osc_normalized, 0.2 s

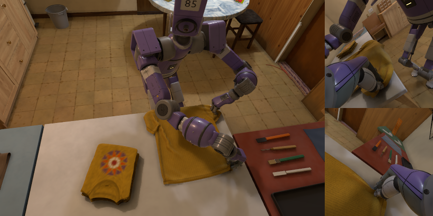R 665 24 820, 8 -5 -100, 27 96 -3, 0, tips 15 39 125, 22 52 126, 4 51 126, -13 47 122. L 367 131 821, 0 0 -100, 22 98 0, 0, tips 14 -39 125, 20 -51 126, 4 -50 125, -13 -47 122. Base. Camera 855 -467 1695, -55 28 -79, 40 92 5

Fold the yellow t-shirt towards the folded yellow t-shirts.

[-0.004, -0.015, 0.049, 0.035, -0.003, 0.015, 1.00, 0.000, 0.000, 0.000, 0.000, 0.000, 0.000, 0.000, 0.000, 0.000, 0.000, 0.000, 0.000, -0.007, -0.017, 0.081, 0.000, 0.001, -0.014, 0.99, 0.000, 0.000, 0.000, 0.000, 0.000, 0.000, 0.000, 0.000, 0.000, 0.000, 0.000, 0.000, 0.000, 0.000, 0.000]
